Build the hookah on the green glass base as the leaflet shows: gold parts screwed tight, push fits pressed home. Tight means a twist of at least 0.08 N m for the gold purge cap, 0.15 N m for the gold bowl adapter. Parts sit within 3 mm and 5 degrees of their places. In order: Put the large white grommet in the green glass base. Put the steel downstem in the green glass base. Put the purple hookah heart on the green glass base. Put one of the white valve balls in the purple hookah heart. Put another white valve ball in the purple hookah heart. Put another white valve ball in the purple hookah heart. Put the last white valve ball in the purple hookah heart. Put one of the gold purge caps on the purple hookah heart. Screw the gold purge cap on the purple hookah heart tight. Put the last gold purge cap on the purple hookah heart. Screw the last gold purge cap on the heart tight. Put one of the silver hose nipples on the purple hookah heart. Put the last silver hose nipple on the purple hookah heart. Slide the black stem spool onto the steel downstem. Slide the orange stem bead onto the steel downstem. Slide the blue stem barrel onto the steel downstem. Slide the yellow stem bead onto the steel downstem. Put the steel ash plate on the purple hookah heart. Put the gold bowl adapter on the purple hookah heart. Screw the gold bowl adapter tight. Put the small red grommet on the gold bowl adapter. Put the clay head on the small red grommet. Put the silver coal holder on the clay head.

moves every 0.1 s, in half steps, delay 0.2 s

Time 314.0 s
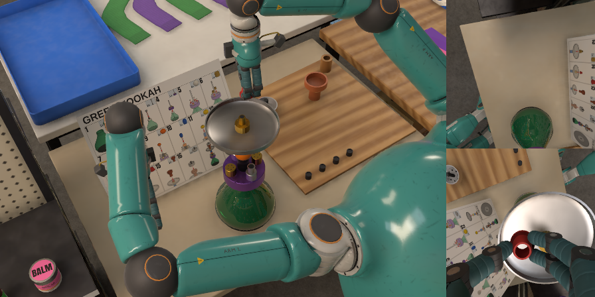C549 R500706465500600500528500404017t500483645i512516646m488516646e568670485 L443740424500600499469501595126t500602626i512400630m488397628e461701355

R488504470
R496502489t500502499i500499500
Rt500501500m500499500
hold
hold
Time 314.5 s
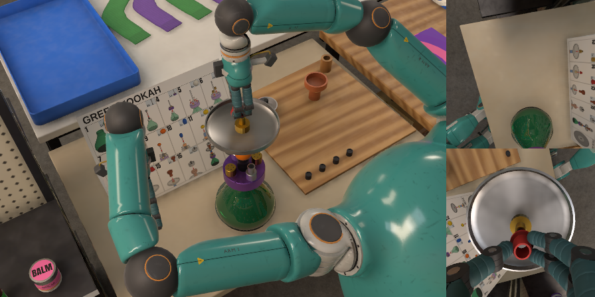C549 R497707457500600500528500404015t500484645i512516646m488516647e565671479 L443740424500600499469501595126t500602626i512400630m488397628e461701355

R507508505t500501500i500500501
R514516508t500500499
R511524508498500501500
R504526503i500499499m500500499
R500516500t500500501
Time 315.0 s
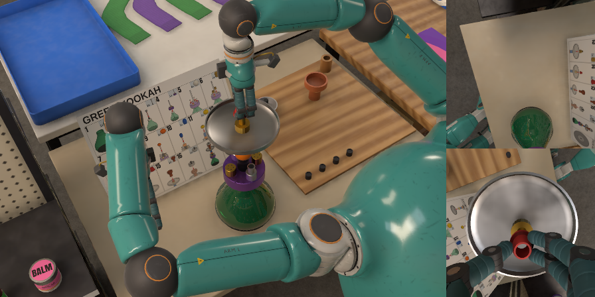C549 R499710458500600500528500404016t500483645i512516647m488516647e567671484 L443740424500600499469501595126t500602626i512400630m488397628e461701355

R500508500t500501500
Rt500505499i500498499m500498500
Rt500507498i500497499
R498504501t500508498i500495499m500496500
R495496498t500508497i500494498m500495499
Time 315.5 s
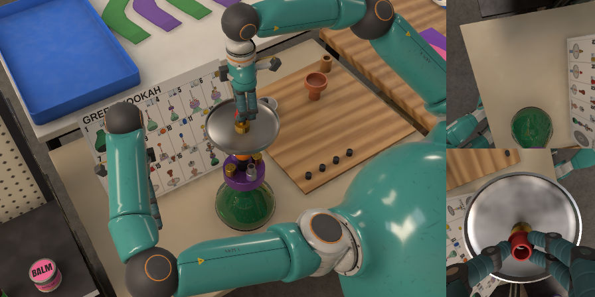C549 R499712458499600499528499404017t500482645i512516647m488516645e567671485 L443740424500600499469501595126t500602626i512400630m488397628e461701355

R492484498
R491476496t500504498i500495498m500496499
R494476497t500502500i500497499m500497500
R496486497
R497496499t500503499
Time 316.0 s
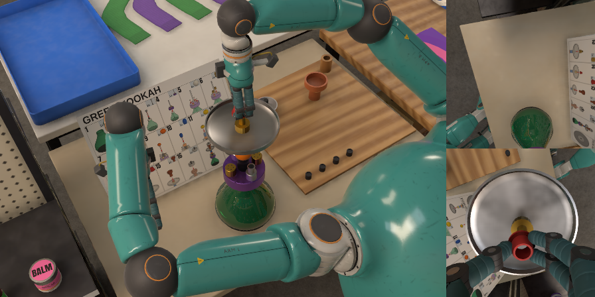C549 R497708458500600499528499404017t500483645i512517647m488516646e565671481 L443740424500600499469501595126t500602626i512400630m488397628e461701355

hold
Rt500503499i500498499m500498499
R503502501t500502499
R508510502497500499500i500499500
R512520505495500498500t500501500
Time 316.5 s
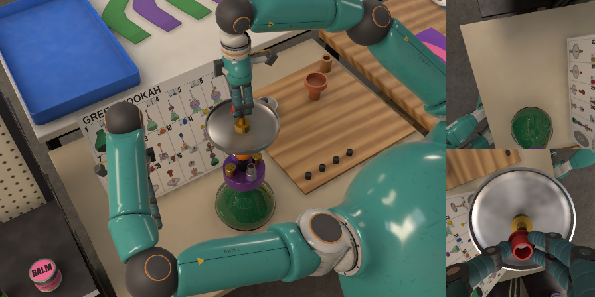C549 R497707458500600499528499404017t500482645i512516647m488517647e565671480 L443740424500600499469501595126t500602626i512400630m488397628e461701355

R509528504496500500500t500502500
R504526503t500503499
R500516500t500503499
Rt500502499
R500502500
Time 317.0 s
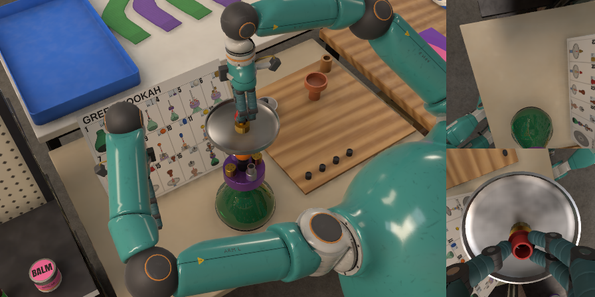C549 R499713458500600497528497404017t500482646i512516647m488517647e567672486 L443740424500600499469501595126t500602626i512400630m488397628e461701355

hold
R500502500t500501500m500498500
R500510500
R500520500i500499500
R500516500
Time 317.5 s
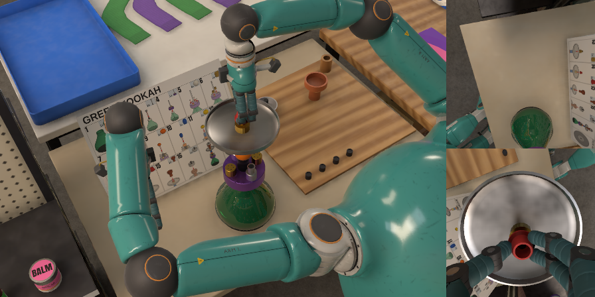C549 R499714458500600497528497404018t500482646i512516647m488517647e567672486 L443740424500600499469501595126t500602626i512400630m488397628e461701355

Rm500499499
hold
hold
R498506501t500505498i500498499m500496499
R498510501t500508497i500495498m500494498
R498516501t500512495i500492497m500491497
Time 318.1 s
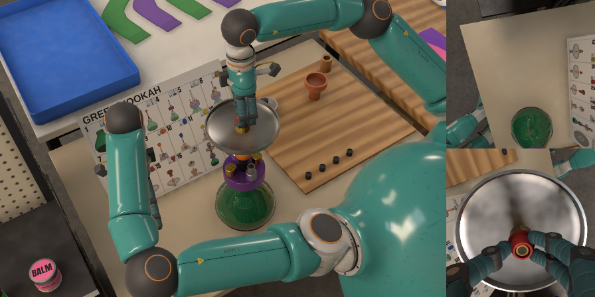C549 R499716458500600497528497404018t500482646i512516647m488517647e567673487 L443740424500600499469501595126t500602626i512400630m488397628e461701355

R498522501t500513495i500490497m500489497
R499524503t500514494i500490497m500489496
R499528503t500515494i500489496m500488496
R499528503
hold
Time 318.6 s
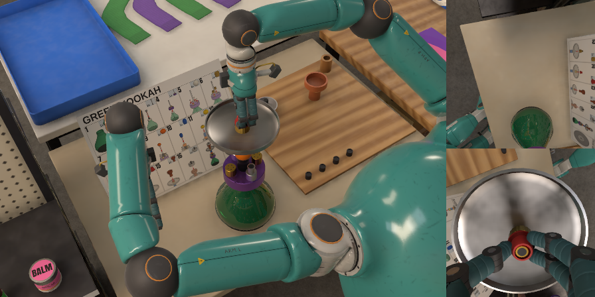C549 R499717458499600496528496404015t500483645i512514645m488515645e567673488 L443740424500600499469501595126t500602626i512400630m488397628e461700355

Ri500491498
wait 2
R497516504
R499504503
R498500501
R498496501
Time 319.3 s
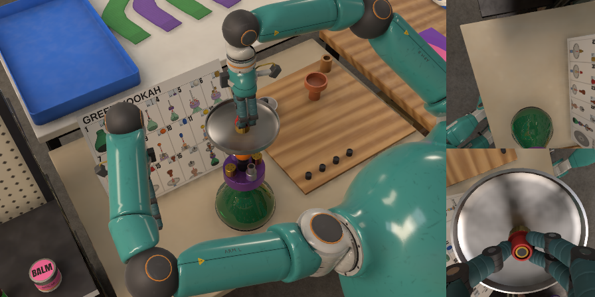C549 R499717458500600496528496404014t500484645i512514645m488515646e567673488 L443740424500600499469501595126t500602626i512400630m488397628e461701355

hold
Rt500514494i500489496
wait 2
R500500500t500507497i500494498m500494498
R500502500t500501500i500499500m500499500
Rt500499500i500502500m500502500
Rt500498500i500503500m500503500
Rt500497499i500504500m500504500
Rt500493499i500508500m500508500
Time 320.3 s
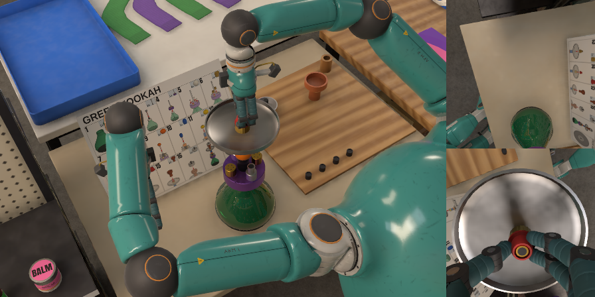C549 R499716458500600496528497404018t500482645i512516646m488517646e567673488 L443740424500600499469501595126t500602626i512400630m488397628e461701355

R500502500t500493500i500510500m500509500
Ri500509501
R500502500i500503501m500502501
Re503494498
hold
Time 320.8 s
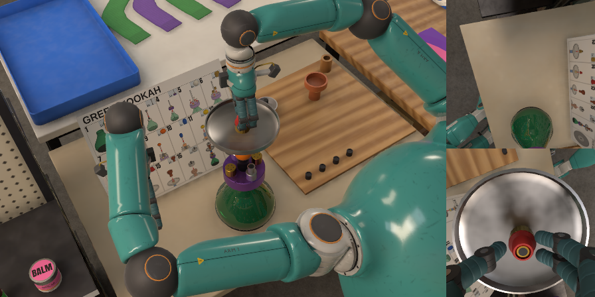C549 R499717458500600497528497404035t500474645i512526646m488526646e567673488 L443740424500600499469501595126t500602626i512400630m488397628e461701355

Rm500499500
hold
hold
R500478500t500491501i500508500m500508500
R501458502t500483501i500517500m500517500
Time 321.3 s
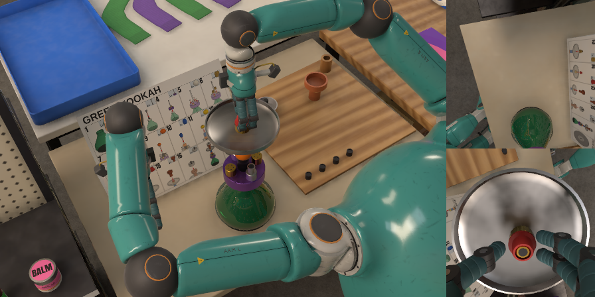C549 R499717458500600497528497404035t500474645i512525647m488525647e567672487 L443740424500600499469501595126t500602626i512400630m488397628e461700355

R507456508t500476500i500524500m500524500
R515468519499498503500
R532480544498498505500t500489499
R549492567498498508500
R556506581498498508500
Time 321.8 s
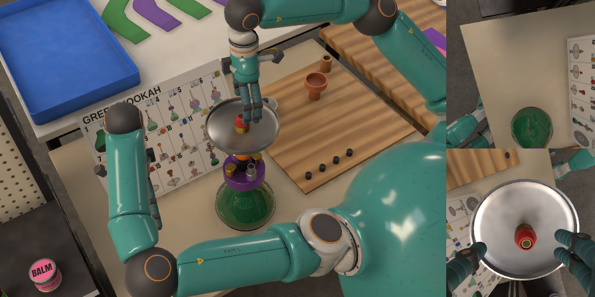C549 R504708465497600496529497404084t500449645i512550647m488550647e572669490 L443740424500600499469501595126t500602626i512400630m488397628e461700355

R558518587499498510500
R556526588497498511500i500501500
R554532584496498509500
R551538584498500508500
R551542584499500510500e584528556
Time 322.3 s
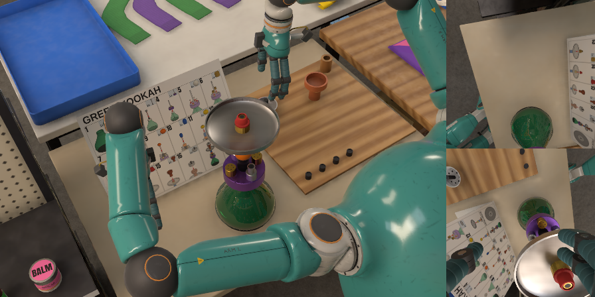C549 R517713486488599494531498405086t500448645i512551647m488550647e594672513 L443740424500600499469501595126t500602626i512400630m488397628e461700355

R550546582499500510500
R547550581498500508500
R545552580498500508500
R542554580498500508500
R541558578498502508500
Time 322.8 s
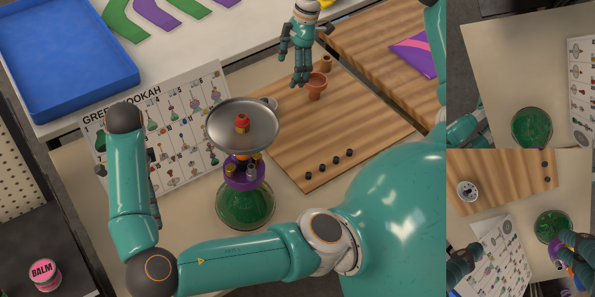C549 R532727510478597492531499405086t500448645i512551647m488550647e616682526 L443740424500600499469501595126t500602626i512400630m488397628e461701355

R539560579498502508500
R538564577498502508500
R537566575498500508500e560536510
R536566574499500510500e556532506
R535566575499502510500
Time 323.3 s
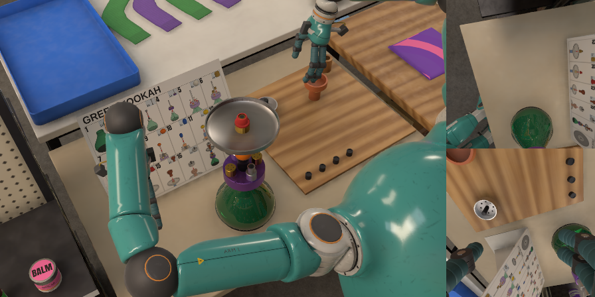C549 R541742529471595490530499405086t500448645i512551647m488550647e633694531 L443740424500600499469501595126t500602626i512400630m488397628e461701355

R534568573498502508500
R534572573498502508500
R531572572498502508500
R530572570499502507500
R527570565499502507500
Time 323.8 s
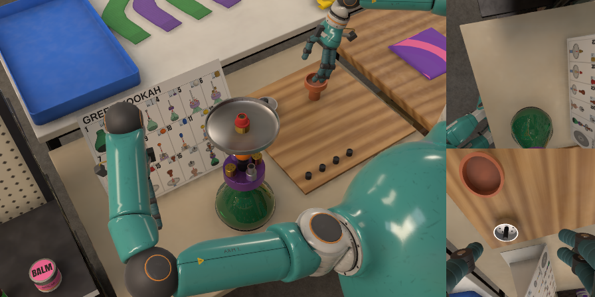C549 R551761549463592488529499404086t500448645i512551647m488550647e644704532 L443740424500600499469501595126t500602626i512400630m488397628e461701355

R524564560499502507500
R517546543
R510528526501500502500
R504512511501500502500
R502504503
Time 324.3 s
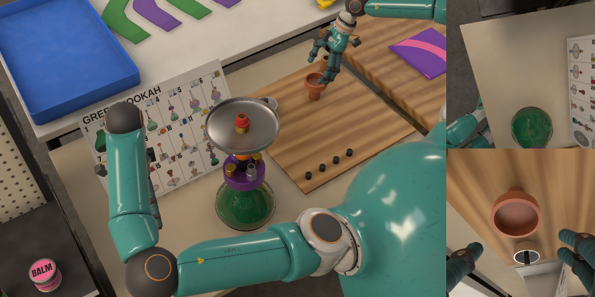C549 R556776562458590488528500404086t500448645i512551647m488550647e645710533 L443740424500600499469501595126t500602626i512400630m488397628e461701355

hold
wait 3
R500498500
hold
R500498500
hold
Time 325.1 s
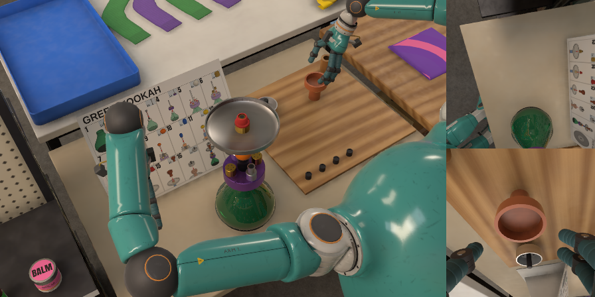C549 R556776563458590488528501404086t500448645i512551647m488550647e646710533 L443740424500600499469501595126t500602626i512400630m488397628e461701355

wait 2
R499514498
R499530498
R500540500497500499500e492504502
R500540500e490504503
R500534500e493510504
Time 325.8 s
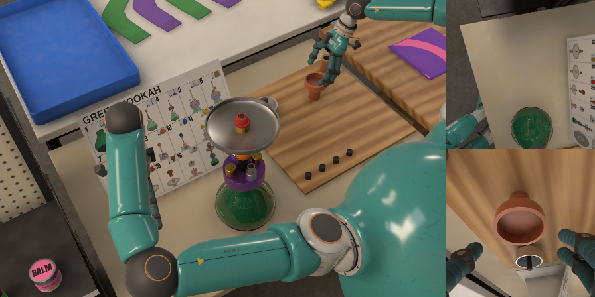C549 R556780562458590488528500404086t500448645i512551647m488550647e645711534 L443740424500600499469501595126t500602626i512400630m488397628e461701355

R500528500e499514503
R500518500e498506501
hold
hold
hold
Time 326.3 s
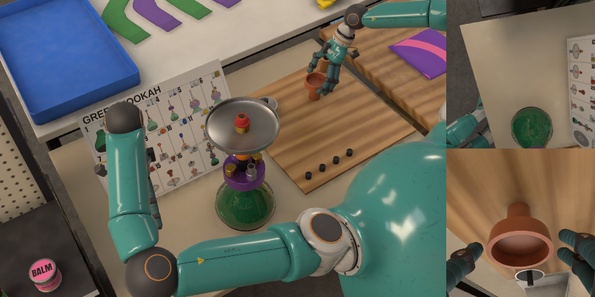C549 R556787562458590487528499404086t500448645i512551647m488550647e643713534 L443740424500600499469501595126t500602626i512400630m488397628e461701355

Rt500505500i500496500m500497500
Rt500506500m500496500
Ri500496500
Ri500496500m500496500
Ri500495500m500496500
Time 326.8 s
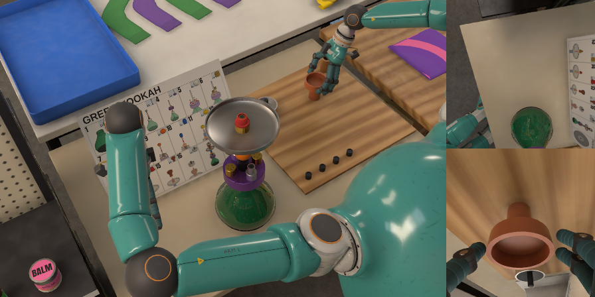C549 R556787562458590487528499404077t500453645i512547647m488547647e644713534 L443740424500600499469501595126t500602626i512400630m488397628e461701355

Rt500501500m500496500
Rt500502500i500495500m500495500
Rt500503500i500495500m500495500
Rt500505500i500495500m500495500
Rt500505500i500500499m500495500
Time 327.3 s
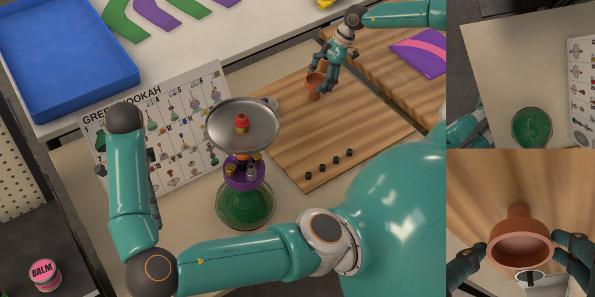C549 R556787562458590487528499404068t500456645i512541647m488540647e644713534 L443740424500600499469501595126t500602626i512400630m488397628e461701355

Rt500503500i500498499m500498499
Rt500509499i500493499m500493499
Rt500515498i500488499m500489498
Rt500516498i500487499m500488499
R500494500t500517498i500486499m500486499
R500474500
R498446497m500487498
R492422486
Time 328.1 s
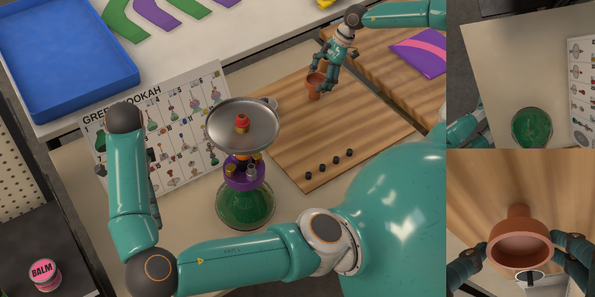C549 R556783562458590487528499404065t500457645i512539647m488539647e644712534 L443740424500600499469501595126t500602626i512400630m488397628e461701355

R487408473
R479404459
R474408450
R468412442
R467418441500500500500
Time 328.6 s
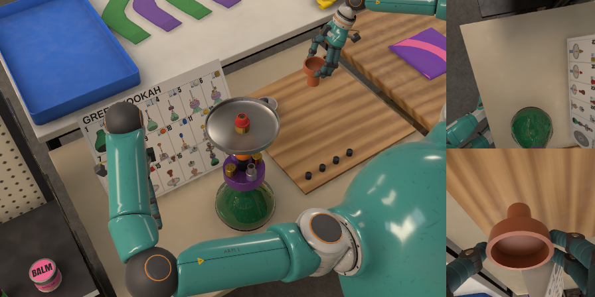C549 R551759553458590488528500404065t500457645i512539647m488539647e646705532 L443740424500600499469501595126t500602626i512400630m488397628e461701355

R467422436
R466424434e478464494
R464424431
R464426431
R463428429
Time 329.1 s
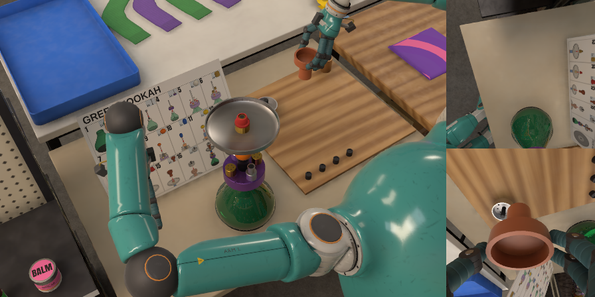C549 R541738535458590488528500404065t500457645i512539647m488539647e640696531 L443740424500600499469501595126t500602626i512400630m488397628e461701355

R463430429
R462432427
R461432426
R460434424
R460436424e449456478
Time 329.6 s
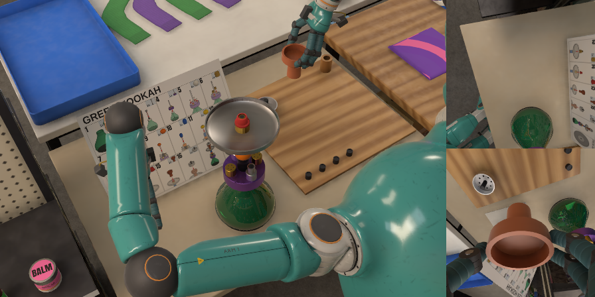C549 R532721517458590488528500404065t500457645i512539647m488539647e629687529 L443740424500600499469501595126t500602626i512400630m488397628e461701355

R460438424e448452472
R457440423
R457444419
R456446417e432474469
R456450417e429478466
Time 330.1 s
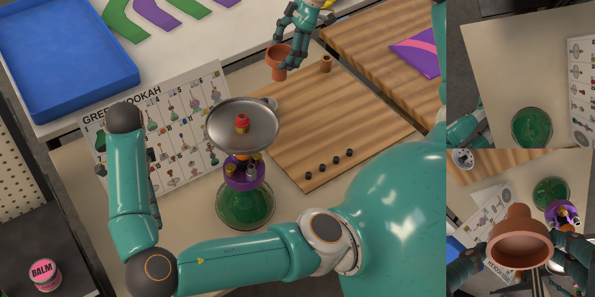C549 R519703494458590488528500404065t500457645i512539647m488539647e614676521 L443740424500600499469501595126t500602626i512400630m488397628e461701355

R454456418e425484464
R453462412e427480456
R452472410e425486452
R452484410e427492451
R455498420e440494453
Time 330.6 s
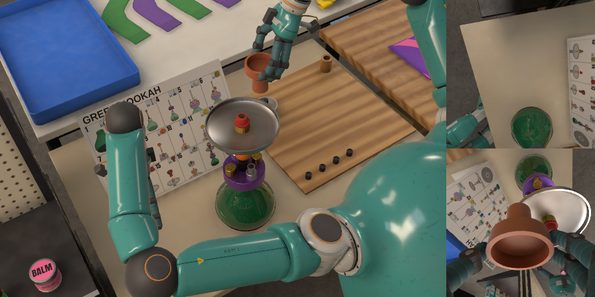C549 R506693470459590487528499404065t500457645i512539647m488539647e593671510 L443740424500600499469501595126t500602626i512400630m488397628e461701355

R467506436
R479508459501500502500
R489506481
hold
hold
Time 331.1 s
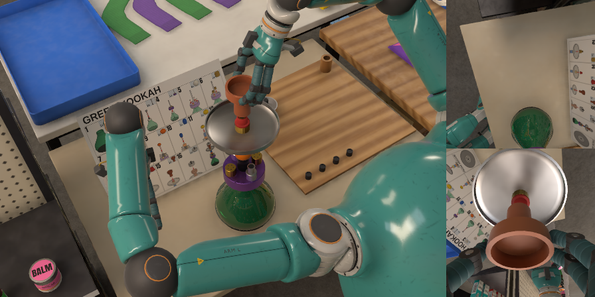C549 R499695458458590488528500404065t500457645i512539647m488539647e583669502 L443740424500600499469501595126t500602626i512400630m488397628e461701355

hold
hold
R500510500501500497500
R499520498500500496500
R497526499
R500524500499500498500
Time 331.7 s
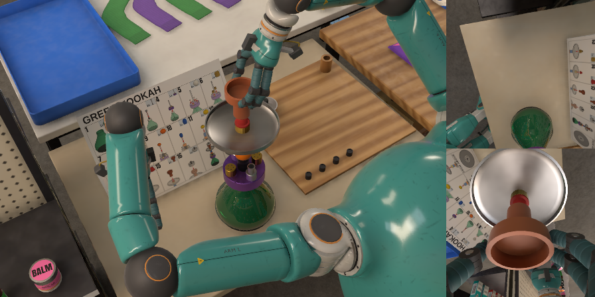C549 R499698457460591488528499404065t500457645i512539647m488539647e582670502 L443740424500600499469501595126t500602626i512400630m488397628e461701355

R500514500
hold
hold
hold
R500508500t500526495i500481497m500481497
R500514500t500532492i500476495m500476495
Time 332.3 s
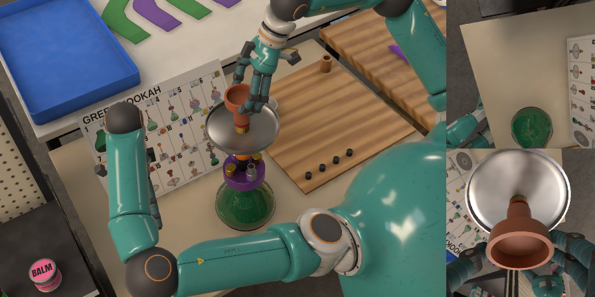C549 R499700457460591487528499404065t500457645i512539647m488539647e582671503 L443740424500600499469501595126t500602626i512400630m488397628e461701355

R500522500t500533492i500475495m500475495
R500528500t500533492i500474495m500474495
R500530500
R498530501
R498528501
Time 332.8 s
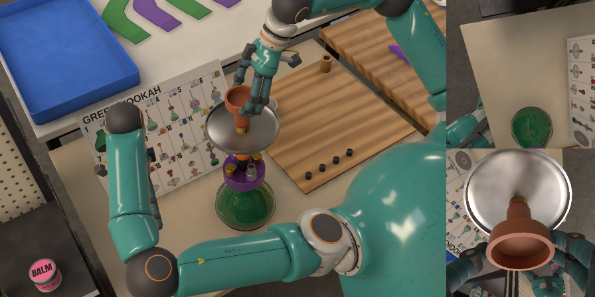C549 R499702457459590487528499404064t500458645i512539646m488539646e583672505 L443740424500600499469501595126t500602626i512400630m488397628e461701355

hold
R497528499
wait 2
R498516501
R498504501
R497498499
R499496498
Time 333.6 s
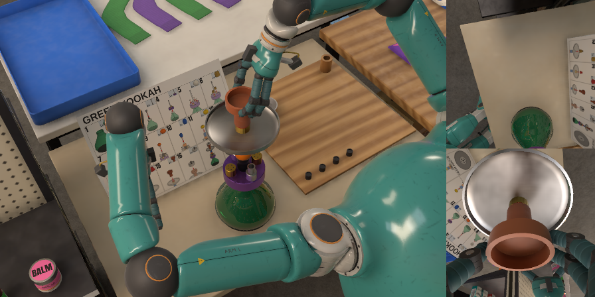C549 R499702458459590487528499404064t500458645i512539646m488539646e582672505 L443740424500600499469501595126t500602626i512400630m488397628e461701355

hold
R500496500
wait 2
R500500500t500517497i500487498m500487498
R500502500t500499500i500499500m500499500
Rt500499500i500501500m500501500
Rt500498500i500503500m500503500
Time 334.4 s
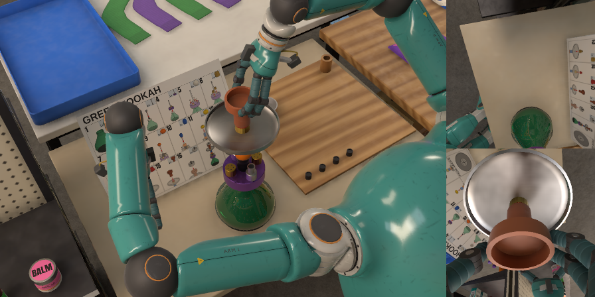C549 R499702457460591487528499404068t500456645i512540647m488540647e582672504 L443740424500600499469501595126t500602626i512400630m488397628e461701355

Rt500498500i500504500m500504500
Rt500493500i500509500m500509500
Rt500491500i500509500m500509500
Rt500494501
hold
R500502500
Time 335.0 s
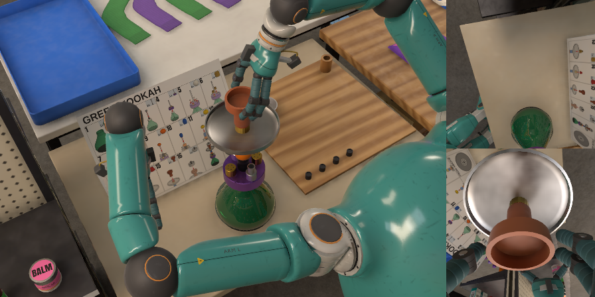C549 R499702458460591487528499404085t500448645i512550647m488550647e582672504 L443740424500600499469501595126t500602626i512400630m488397628e461701355

Rt500501500
hold
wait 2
R500474500
R501450502
R511442512500498500500
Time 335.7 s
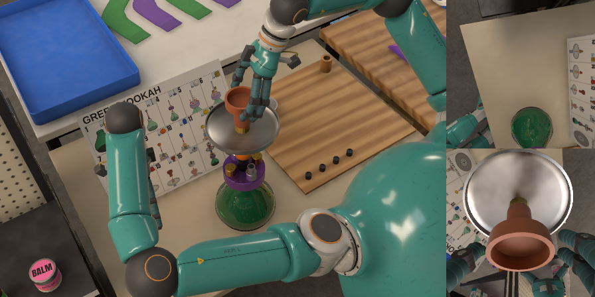C549 R499700458460591487528499404086t500448646i512551647m488551647e582672504 L443740424500600499469501595126t500602626i512400630m488397628e461701355

R522452531
R535472563502496499500
R546496587502494499500
R546524596
R541544594501498497500
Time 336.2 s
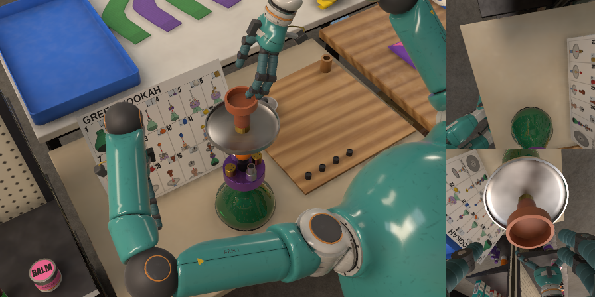C549 R505690467461591487530500405086t500448646i512551647m488551647e589671508 L443740424500600499469501595126t500602626i512400630m488397628e461701355

R534558589
R527566586501498497500
R521576582
R519580579501500497500
R514586575e537542534
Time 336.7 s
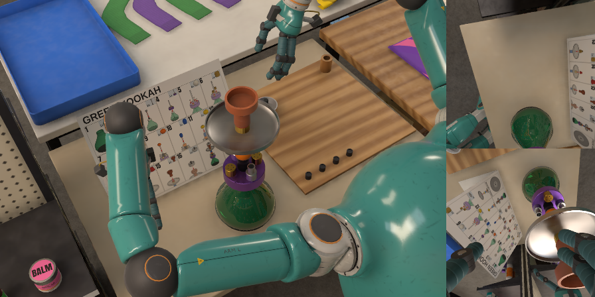C549 R515706494462591487533500405086t500448646i512551647m488551647e603683524 L443740424500600499469501595126t500602626i512400630m488397628e461701355

R509586570501502497500
R508590569501502497500
R505592566501502497500
R504594564
R502594561502502499500
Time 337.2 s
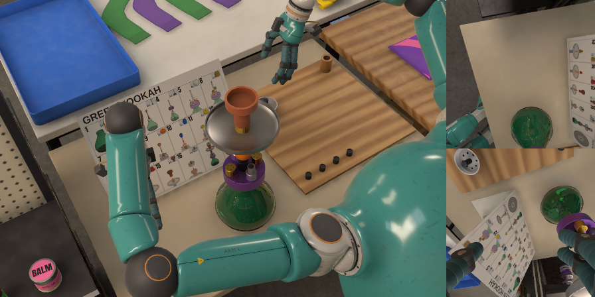C549 R518731513464592487531499405086t500448646i512551647m488551647e611695532 L443740424500600499469501595126t500602626i512400630m488397628e461700355

R499594560502502499500
R497594561502502499500
R496596559501502497500e500538509
R497596557501502497500
R496596555502502499500
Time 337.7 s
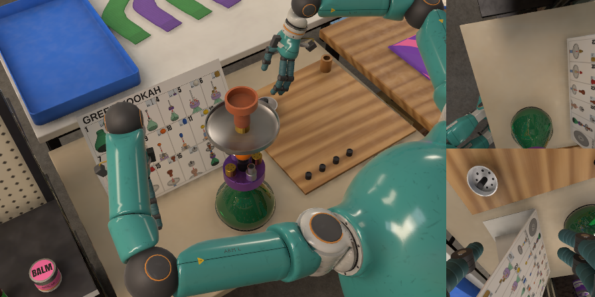C549 R519754528465593488530499405086t500448646i512551647m488551647e613707535 L443740424500600499469501595126t500602626i512400630m488397628e461701355

R493594554502502499500
R492594552502504499500
R494584547
R496560534
R498536522
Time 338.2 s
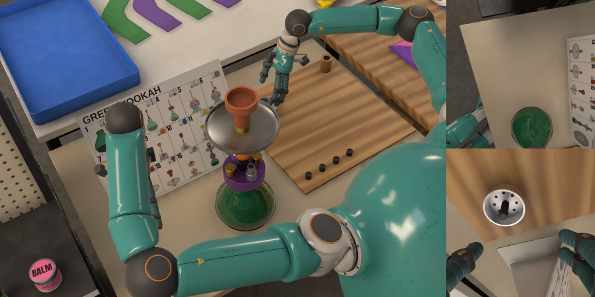C549 R517780543466594490528499404086t500448646i512551647m488551647e610720537 L443740424500600499469501595126t500602626i512400630m488397628e461701355

R499516510
hold
hold
hold
hold
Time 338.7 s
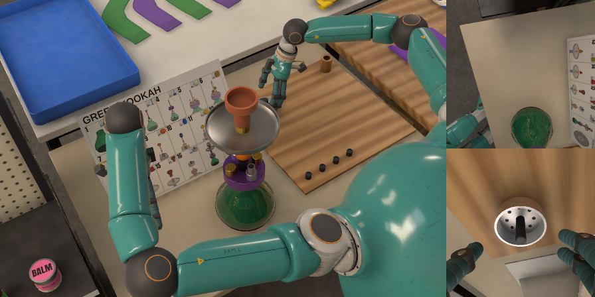C549 R517787547466594490528500404086t500448646i512551647m488551647e609723537 L443740424500600499469501595126t500602626i512400630m488397628e461701355

hold
R500498500
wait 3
R499514498
R499530498501500497500
R499540498
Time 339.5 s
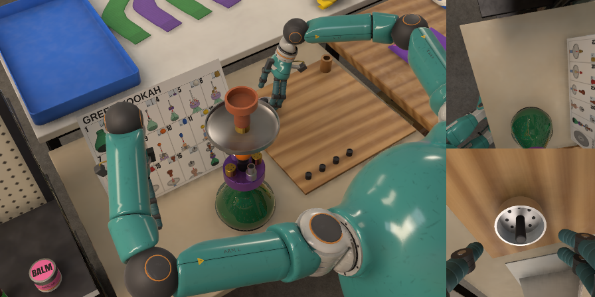C549 R517789547466594490528500404086t500448646i512551647m488551647e609723537 L443740424500600499469501595126t500602626i512400630m488397628e461701355

R499538498
R500536500
R501528502
R500518500
hold
